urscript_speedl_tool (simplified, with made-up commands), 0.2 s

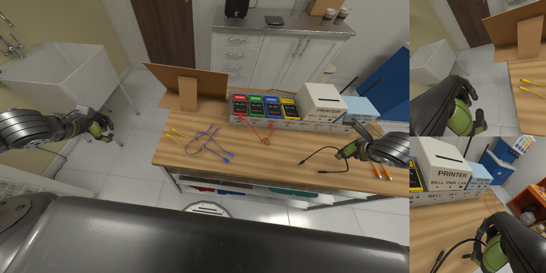R 499 462 222, -6 100 8, 87 1 50, 0, tips 18 38 107, 20 52 108, 6 45 63, -10 43 56, -22 42 51. L -331 407 280, 24 97 7, 31 -1 -95, 9, tips 18 -29 107, 18 -64 108, 6 -43 74, -10 -40 66, -21 -39 60. Base. Head 7 57. Camera 603, 0 84 55, 100 0 0

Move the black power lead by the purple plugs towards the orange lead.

right: speedl(in_tool([-0.086, 0.094, 0.124, -0.01, 0.01, 0.31]), a=5)
right: rq_move(255)
right: set_thumb([0.000, 0.000, 0.000])
right: set_index([0.000, 0.000, 0.000])
right: set_middle([0.000, 0.000, 0.000])
right: set_ring([0.000, 0.000, 0.000])
right: set_little([0.000, 0.000, 0.000])
left: speedl(in_tool([0.000, 0.000, 0.000, 0.00, 0.00, 0.00]), a=5)
left: rq_move(231)
left: set_thumb([0.000, 0.000, 0.000])
left: set_index([0.000, 0.000, 0.000])
left: set_middle([0.000, 0.000, 0.000])
left: set_ring([0.000, 0.000, 0.000])
left: set_little([0.000, 0.000, 0.000])
set_base([0.000, 0.000, 0.00])
set_head([0.00, 0.00])
